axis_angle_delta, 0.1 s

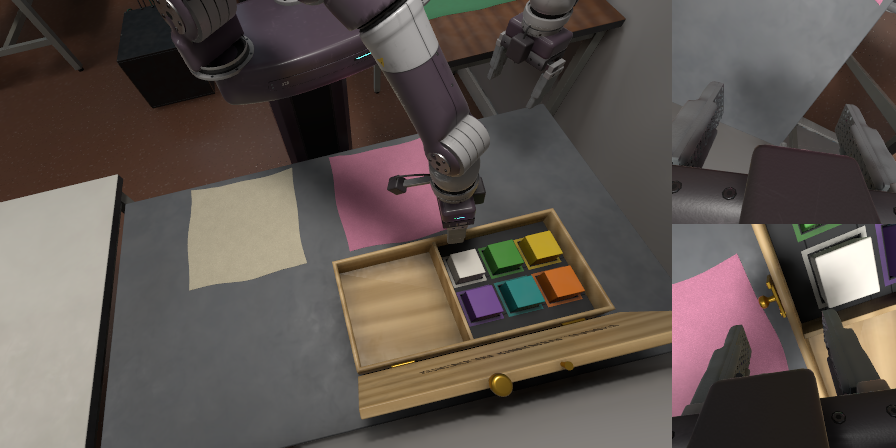R 485 92 900, 5 16 -99, 94 -35 0, 61. L 303 326 977, 0 0 -100, -99 -16 0, 94. Base. Camera 699 -166 1475, -46 9 -88, 38 92 -10

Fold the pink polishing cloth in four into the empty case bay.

right position: -0.1 0.0 0.0; rotation: -0.99 -0.15 -0.08 0.1
left position: 0.0 0.0 0.0; rotation: -0.41 -0.91 -0.01 0.1
base: -5.0 -2.3 -4.0
